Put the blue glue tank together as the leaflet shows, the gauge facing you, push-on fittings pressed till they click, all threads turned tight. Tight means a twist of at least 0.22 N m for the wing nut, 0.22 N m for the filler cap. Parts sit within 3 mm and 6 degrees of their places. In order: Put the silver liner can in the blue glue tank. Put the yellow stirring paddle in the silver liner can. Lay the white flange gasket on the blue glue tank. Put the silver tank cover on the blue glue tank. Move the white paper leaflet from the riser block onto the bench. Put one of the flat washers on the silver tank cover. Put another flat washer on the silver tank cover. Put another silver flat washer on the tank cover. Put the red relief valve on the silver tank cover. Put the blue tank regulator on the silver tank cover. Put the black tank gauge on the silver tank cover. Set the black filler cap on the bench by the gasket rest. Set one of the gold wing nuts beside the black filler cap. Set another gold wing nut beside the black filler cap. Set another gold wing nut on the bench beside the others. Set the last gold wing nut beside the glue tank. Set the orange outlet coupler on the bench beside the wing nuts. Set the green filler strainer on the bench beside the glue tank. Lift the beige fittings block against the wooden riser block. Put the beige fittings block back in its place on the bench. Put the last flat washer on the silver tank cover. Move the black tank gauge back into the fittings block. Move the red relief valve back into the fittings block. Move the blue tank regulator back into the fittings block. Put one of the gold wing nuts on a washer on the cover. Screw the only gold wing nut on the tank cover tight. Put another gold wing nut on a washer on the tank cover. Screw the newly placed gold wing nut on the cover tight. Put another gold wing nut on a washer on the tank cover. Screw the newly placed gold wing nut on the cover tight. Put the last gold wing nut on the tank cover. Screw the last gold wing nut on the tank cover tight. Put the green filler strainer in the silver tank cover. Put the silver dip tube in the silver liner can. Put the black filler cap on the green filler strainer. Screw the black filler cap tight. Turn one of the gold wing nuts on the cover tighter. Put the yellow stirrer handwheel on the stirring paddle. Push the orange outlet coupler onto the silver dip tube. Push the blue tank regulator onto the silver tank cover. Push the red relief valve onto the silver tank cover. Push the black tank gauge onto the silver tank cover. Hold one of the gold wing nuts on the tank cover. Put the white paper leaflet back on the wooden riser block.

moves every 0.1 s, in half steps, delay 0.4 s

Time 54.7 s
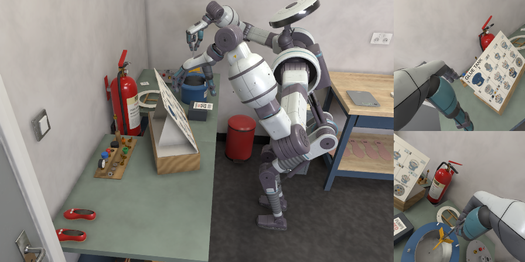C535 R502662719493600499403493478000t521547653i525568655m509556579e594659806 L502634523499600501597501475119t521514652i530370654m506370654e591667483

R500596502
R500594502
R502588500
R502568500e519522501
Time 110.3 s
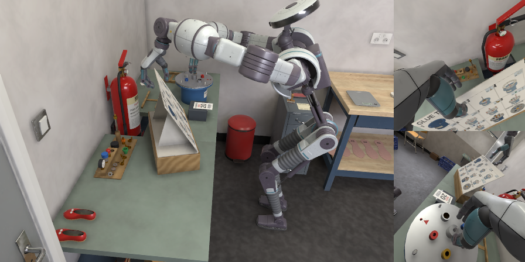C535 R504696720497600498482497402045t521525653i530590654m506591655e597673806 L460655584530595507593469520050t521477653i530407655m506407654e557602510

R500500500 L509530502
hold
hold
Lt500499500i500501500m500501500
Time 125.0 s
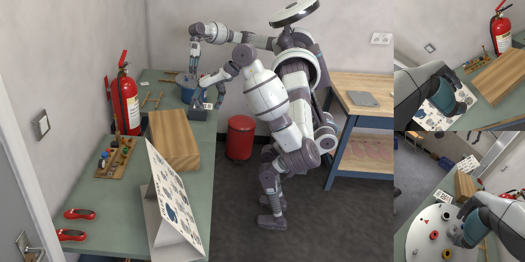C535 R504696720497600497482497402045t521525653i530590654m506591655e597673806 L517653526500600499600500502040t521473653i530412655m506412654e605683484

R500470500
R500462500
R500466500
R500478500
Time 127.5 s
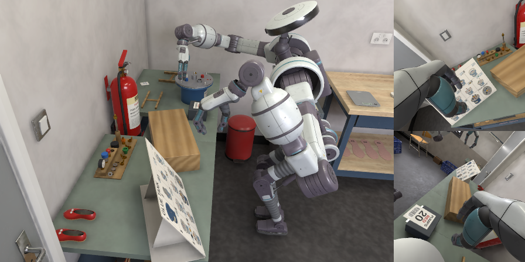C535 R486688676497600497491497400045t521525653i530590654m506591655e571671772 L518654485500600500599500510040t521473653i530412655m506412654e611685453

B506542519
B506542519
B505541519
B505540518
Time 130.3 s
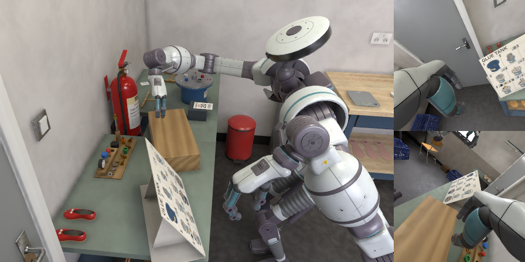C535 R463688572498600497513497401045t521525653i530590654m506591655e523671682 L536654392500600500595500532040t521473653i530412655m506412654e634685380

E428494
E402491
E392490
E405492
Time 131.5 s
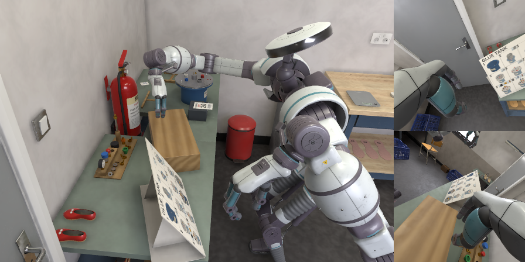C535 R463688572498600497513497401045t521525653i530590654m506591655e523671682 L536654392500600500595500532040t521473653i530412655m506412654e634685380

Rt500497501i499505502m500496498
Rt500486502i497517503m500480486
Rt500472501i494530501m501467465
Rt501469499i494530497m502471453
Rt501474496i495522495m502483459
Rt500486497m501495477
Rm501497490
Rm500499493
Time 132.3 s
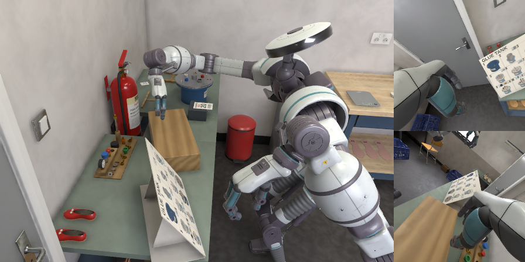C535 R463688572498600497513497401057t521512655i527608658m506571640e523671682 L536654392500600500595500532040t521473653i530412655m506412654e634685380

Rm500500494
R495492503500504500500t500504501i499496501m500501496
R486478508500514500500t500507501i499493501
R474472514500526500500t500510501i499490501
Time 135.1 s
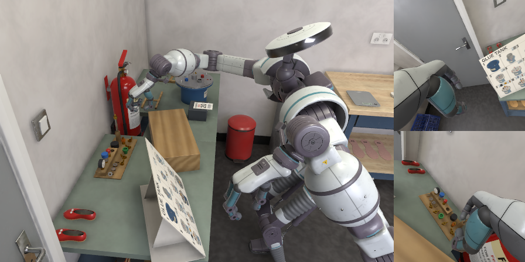C535 R436698588499600499406499465015t524533632i526581634m508554592e528668687 L536654392500600500595500532040t521473653i530412655m506412654e634685380

R491524505501514502500
hold
hold
hold
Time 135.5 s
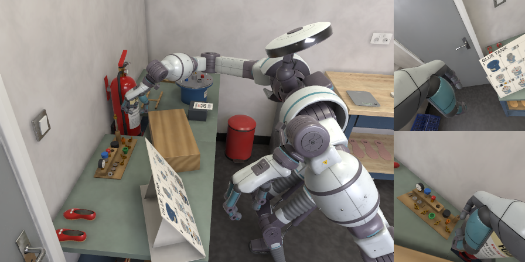C535 R429704591500600499400500491016t524533633i526584635m508554592e526671684 L536654392500600500595500532040t521473653i530412655m506412654e634685380

R495478491502492499500t500503500i500496500
R490460478502484499500t500505500i501495500
R483462452503476501500i501495500
R478484432503472501500
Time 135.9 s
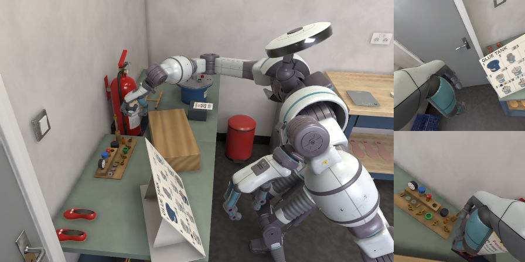C535 R428708592500600500400500500016t524533633i526584636m508554593e525672683 L536654392500600500595500532040t521473653i530412655m506412654e634685380

R475504425503466501500
R473516430501462502500t500501500e467502461
R479524441501462502500t500498500i500498499m500500499
R483524448501462502500t500503498i500493497m500500497
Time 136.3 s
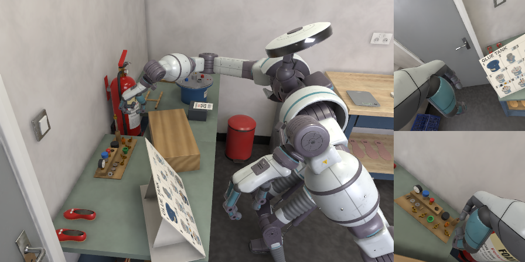C535 R426702588500600501400500490010t524536633i526579636m508554593e522670680 L536654393500600500595500532040t521473653i530412655m506412654e634685380

R486524453501462502500t500499500i499500500m500501500
R485526456501462502500t500501500i500499500m500500501
R484524459501462502500t500500501i500503501
R484524459501460502500i500502501
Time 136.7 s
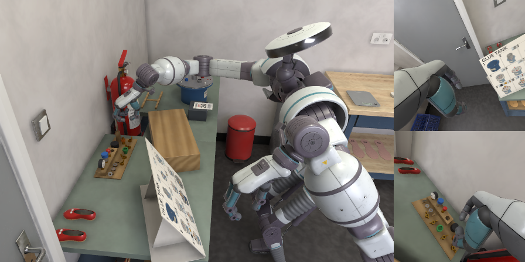C535 R421704573499600503406500465008t524538633i527578635m508554593e515671672 L535654392500600500595500532040t521473653i530412655m506412654e634685380

R485524460500460504500
R488526461500462504500
R488526461501462502500
R487526459501462502500e479508461
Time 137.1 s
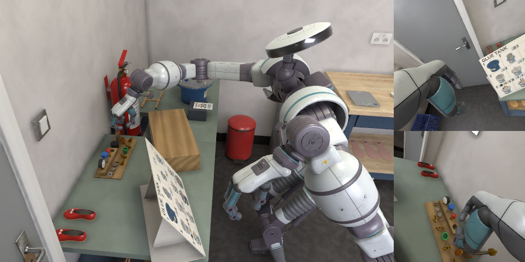C535 R418710564497600504419500441007t524538633i527576635m508554593e511674666 L536654392500600500595500532040t521473653i530412655m506412654e634685380

R485528456501462502500e479508457
R485532456499462503500e478512453
R482534451499462503500
R480540447500462504500
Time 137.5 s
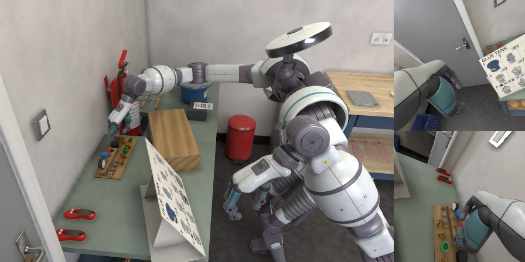C535 R415714556494600504439499421008t524538633i527578636m508554593e507677659 L536654392500600500595500532040t521473653i530412655m506412654e634685380

R478550439502462504500
R479560436502464504500
R484562450501472502500
R491556471499480503500
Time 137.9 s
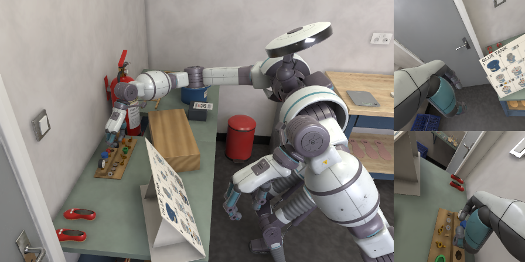C535 R411721547492600502462499407008t524538633i527578636m508554593e503679649 L536654392500600500595500532040t521473653i530412655m506412654e634685380

R494532489499490503500
R499510498
hold
R503500501500500500500
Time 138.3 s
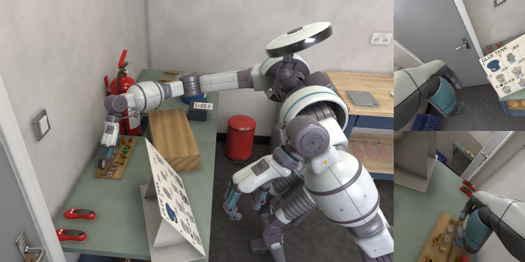C535 R408730535490600500485499401007t524538633i527578636m508554593e498684633 L536654392500600500595500532040t521473653i530412655m506412654e634685380

R500504500
R499522498
R501540497
R503546496e502514495
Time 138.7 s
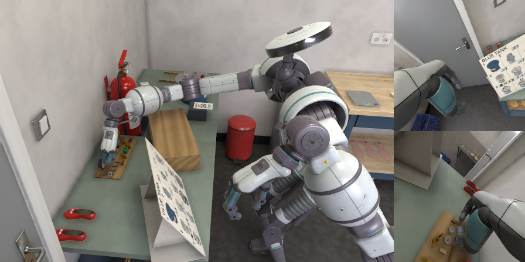C535 R407736533489599499491498400007t524538633i527578636m508554593e498686630 L536654393500600500595500532040t521473653i530412655m506412654e634685380

R499538498
R499528498
R500524500
R500514500
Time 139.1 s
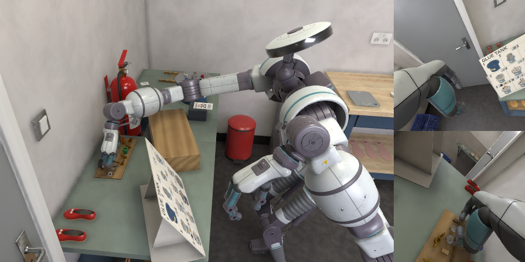C535 R407739533490599499491498400007t524538633i527578636m508554593e498689629 L536654392500600500595500532040t521473653i530412655m506412654e634685380

Rt500502500i500498500
R501504502t500505500i500495500
R502504504
Rt500504500i501495500
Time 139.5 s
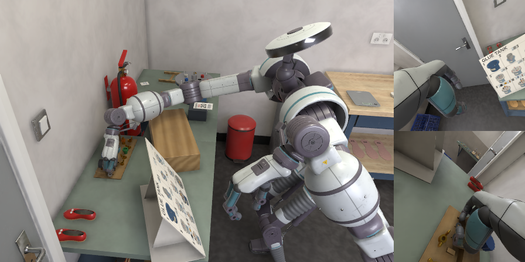C535 R407746532490599499491498400007t524538633i527578636m508554593e499691629 L536654392500600500595500532040t521473653i530412655m506412654e634685380

Rt500498500i501495500
Ri501495500
Ri500495500
Rt500500501i500499500
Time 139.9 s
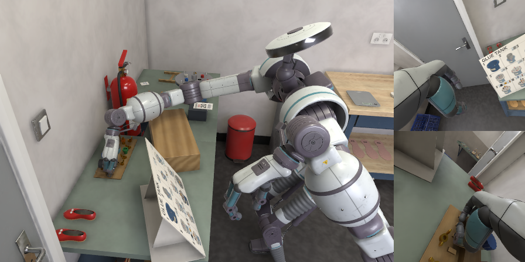C535 R407747533489599499491498400002t524542633i527574636m508554593e499691629 L536654392500600500595500532040t521473653i530412655m506412654e634685380

Rt500503500i500498499m500500499
Rt500504499i500497498m500499496
Ri500498498m500500497
R498500501t501500500i500503499m500500499
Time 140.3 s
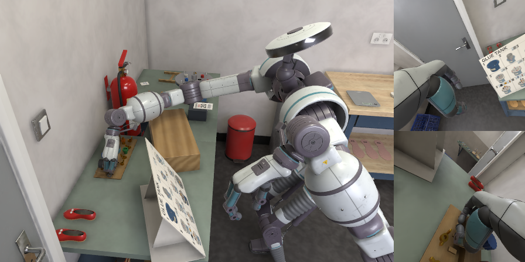C535 R407747533489599499491498400000t524541632i528568636m508554593e499691629 L536654392500600500595500532040t521473653i530412655m506412654e634685380

R500486500t500496501i499508500m500501502
R500464500t500495502i499510501m500500503
R500446500t500496501m500500502
R498442501
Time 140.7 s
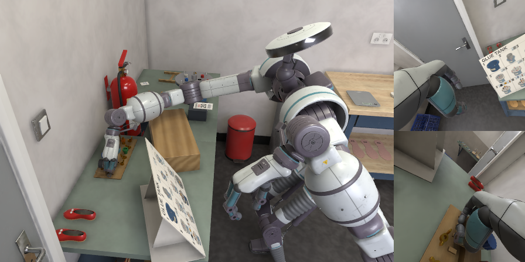C535 R407747533489599499491498400000t524544632i527568635m509554590e499691629 L536654392500600500595500532040t521473653i530412655m506412654e634685380

R500456500t500499500
R500478500
R500498500
hold
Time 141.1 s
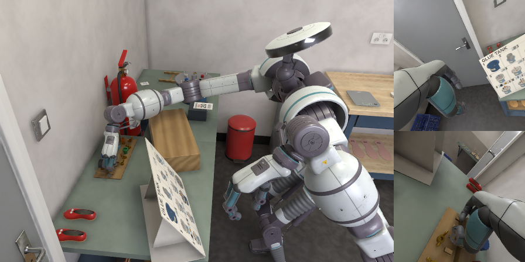C535 R407741533489599499491498400006t524540633i527577635m509554593e498689630 L535654392500600500595500532040t521473653i530412655m506412654e634685380

hold
R500498504
R500498509
R500500509
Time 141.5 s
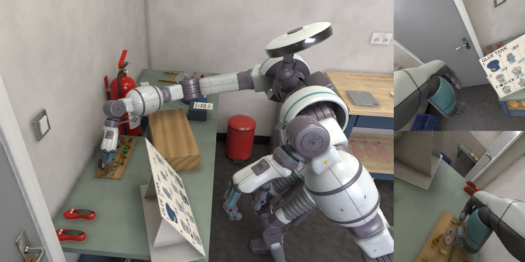C535 R407736533489599499491498400007t524539633i526578636m509554593e498686630 L536654392500600500595500532040t521473653i530412655m506412654e634685380

hold
hold
hold
R502522499e502504499
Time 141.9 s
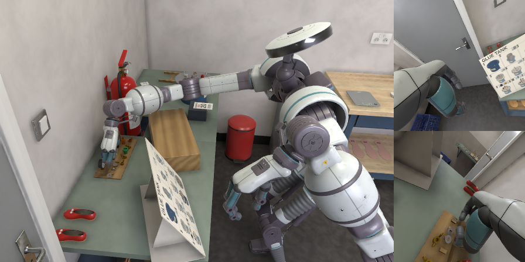C535 R407736533489599499491498400007t524539633i526578636m509554593e498686631 L536654392500600500595500532040t521473653i530412655m506412654e634685380

R503542501e504512498
R503550501
R500540500
R500530500
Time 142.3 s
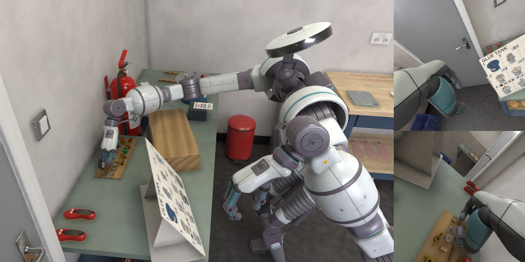C535 R407736534489599499491498400007t524539633i526578636m509554593e498687631 L536654392500600500595500532040t521473653i530412655m506412654e634685380

R500524500
R500514500
R500506500t500502500i500498500
R499504503t500505501i500495500
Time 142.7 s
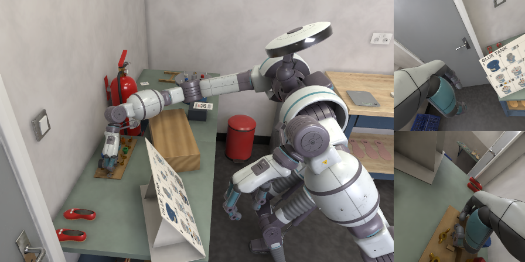C535 R407745534490599499491498400007t524539633i526578636m509554593e499690631 L535654392500600500595500532040t521473653i530412655m506412654e634685380

R500504504i500495500
Ri501495500
Rt500502500i501495500
Rt500502500i500499499
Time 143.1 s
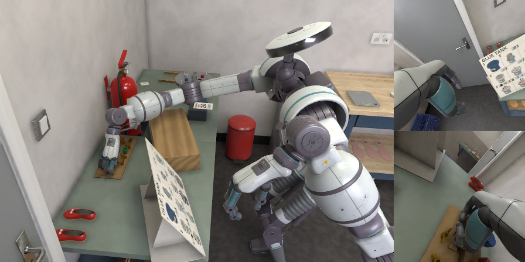C535 R407747534489599499491498400005t524540633i527577636m509554593e499691630 L536654392500600500595500532040t521473653i530412655m506412654e634685380

Rt500503500i500500499
Rt500504500
Rt500504500
Rt500504500
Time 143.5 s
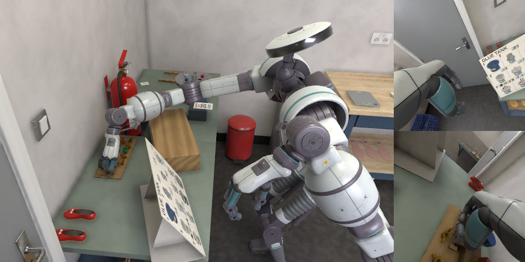C535 R407747534489599499491498400000t524545634i527573636m509554593e499691630 L536654392500600500595500532040t521473653i530412655m506412654e634685380

Rt500499499
Rt500501499i500496499m500500498
Ri500496498m500499496
hold
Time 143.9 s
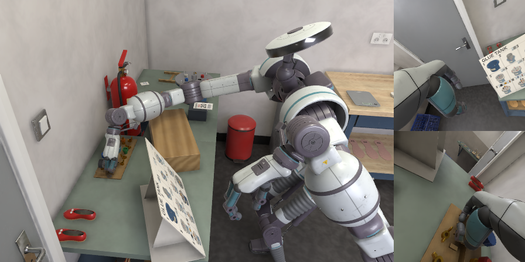C535 R407747535489599499491498400000t524549633i527574636m509554593e500691630 L536654392500600500595500532040t521473653i530412655m506412654e634685380

Rm500500496
Rm500500496
Rm500500496
hold
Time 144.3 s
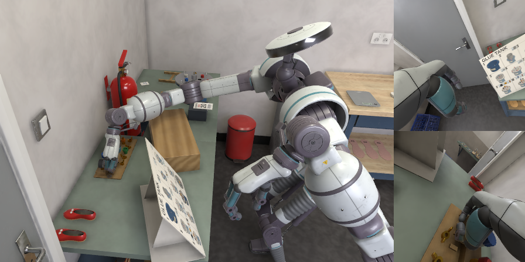C535 R407747534489599499491498400000t524550632i527574635m509554590e500691630 L536654392500600500595500532040t521473653i530412655m506412654e634685380

R499500503t500499500i500498499m500500499
R499498503t500494501i500501500m500500504
R499480503t500490501i500504500m500501508
R499456503t500490501
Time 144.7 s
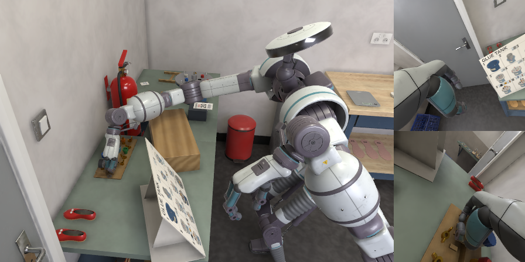C535 R407747534489599499491498400000t524550632i527574635m509554586e500691630 L536654392500600500595500532040t521473653i530412655m506412654e634685380

R500442500
R501446497
R501464497e493478504
hold
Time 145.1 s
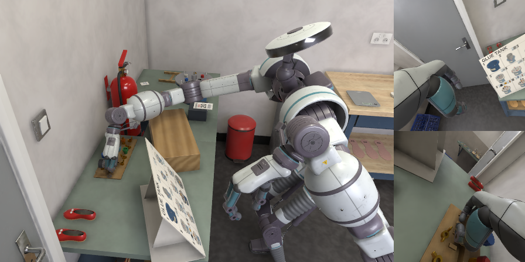C535 R407745535489599499491498400001t524543633i527576635m509554590e500691631 L535654392500600500595500532040t521473653i530412655m506412654e634685380

hold
hold
R498520501
R499540503
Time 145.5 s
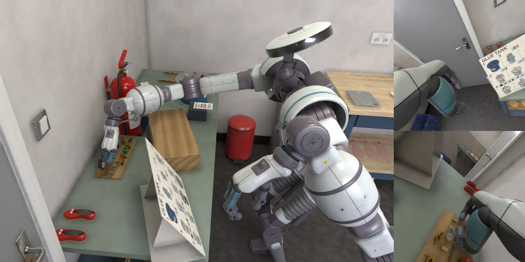C535 R407736535489599499491498400007t524539633i527578635m509554593e498686632 L536654392500600500595500532040t521473653i530412655m506412654e634685380

R501550502
R501542502
R500532500
R500524500
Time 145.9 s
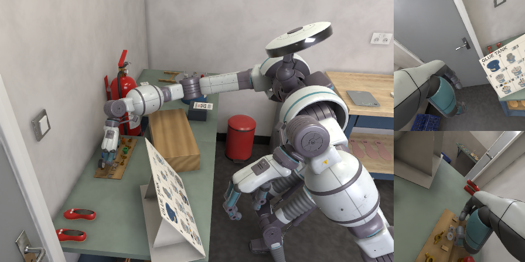C535 R407738535489599499491498400007t524539633i527578635m509554593e498686632 L536654392500600500595500532040t521473653i530412655m506412654e634685380

R500512500
Rt500504500i500498500
R499504503t500507500i500495500
R500504504
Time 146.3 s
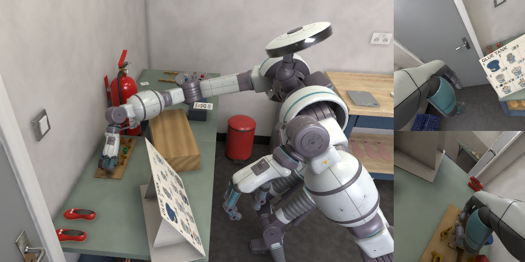C535 R407746535490599499491498400007t524539633i527578635m509554593e499691631 L536654392500600500595500532040t521473653i530412655m506412654e634685380

Ri500499500
hold
Rt500502500
Rt500502500
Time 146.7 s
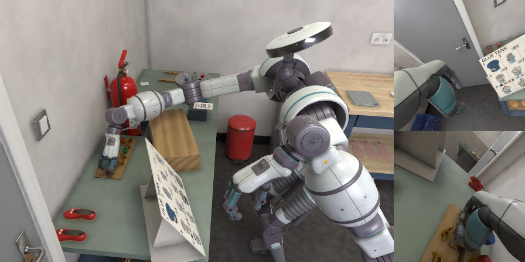C535 R407747535489599499491498400001t524544633i527576636m509554593e500691631 L536654392500600500595500532040t521473653i530412655m506412654e634685380

Rt500503500
Rt500503500i500499500
Rt500503500
Rt500499500
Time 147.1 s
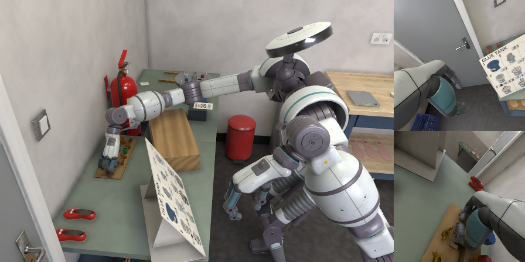C535 R407747535489599499491498400000t524546633i526576636m509554593e500692631 L536654392500600500595500532040t521473653i530412655m506412654e634685380

Rt500499499i500497499m500500499
Rt501500498i501496498m500499496
hold
Rm500500496
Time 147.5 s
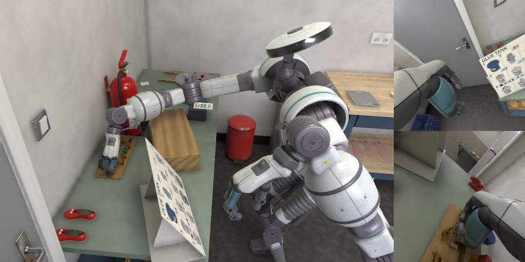C535 R407747535489599499491498400000t524550633i526576636m509554593e500692631 L536654392500600500595500532040t521473653i530412655m506412654e634685380

Rt500501500m500500496
Rm500500496
Rm500500496
Rm500500496
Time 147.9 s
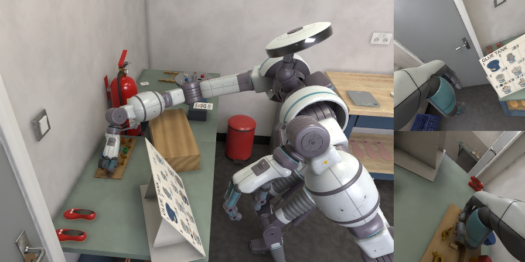C535 R407747535489599499491498400000t525549631i527576635m509554590e500692631 L536654392500600500595500532040t521473653i530412655m506412654e634685380

hold
Rm500501497
hold
hold
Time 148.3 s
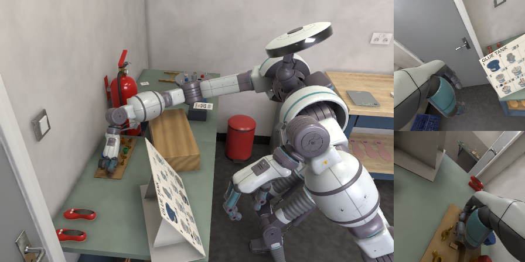C535 R407747535489599499491498400000t525550631i527576635m509554584e500692631 L536654392500600500595500532040t521473653i530412655m506412654e634685380

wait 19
R498498505
R498494505
R500486504
R501478502
R500470500i500499500
R499462498t499500502i499499502m500499512e494478506
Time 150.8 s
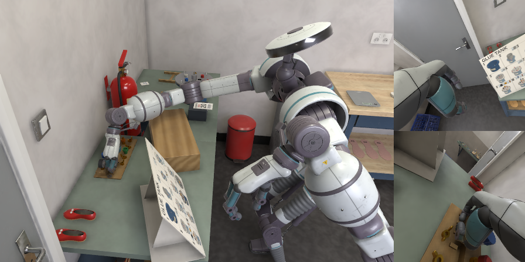C535 R407747535489599499491498400000t525550631i527576635m509555581e500692631 L536654392500600500595500532040t521473653i530412655m506412654e634685380

R499460498t499501502i500497502e492476507
R500464500i500497501e493480504
R501478502i501495500
Rt500501500i501495500
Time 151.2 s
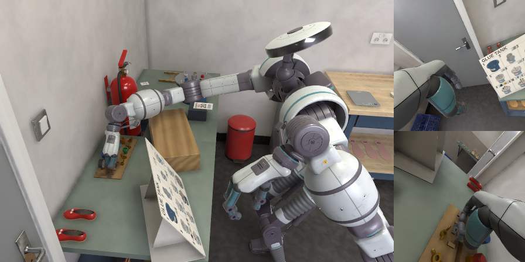C535 R407743536489599499491498400000t525550631i527572634m509555581e500690632 L536654393500600500595500532040t521473653i530412655m506412654e634685380

Rt500502499i500498499m500500499
Rt500503499i500498499m500500497
R499498498m500499496
R500482500t501503499m500500496
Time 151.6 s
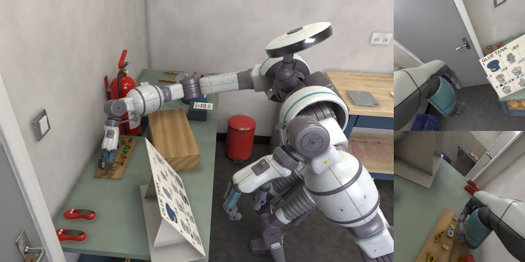C535 R407736536489599499491498400000t524551633i527569636m509554592e498686633 L536654392500600500595500532040t521473653i530412655m506412654e634685380

R500464500m500500497
R498446501m500501497
R500440500
R500446500
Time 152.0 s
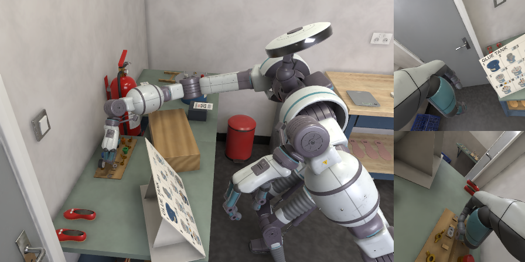C535 R407736536489599499491498400000t524551633i527568636m509554590e498686633 L536654392500600500595500532040t521473653i530412655m506412654e634685380

R500460500m500500499e495476503
R498478501499500498500t500502499
hold
Rt500501499
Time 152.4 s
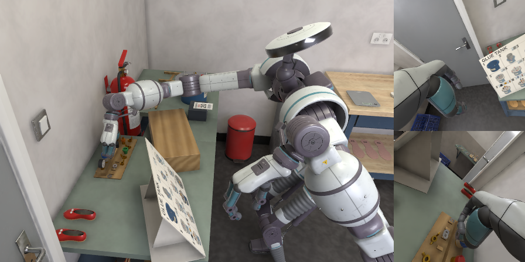C535 R407726536489599499491498400000t524552633i527568636m509554586e497682633 L536654392500600500595500532040t521473653i530412655m506412654e634685380

Ri501499499
Rt501501499
Rt512506501i499508506m500499506
Rt538521498i496551513m498506538
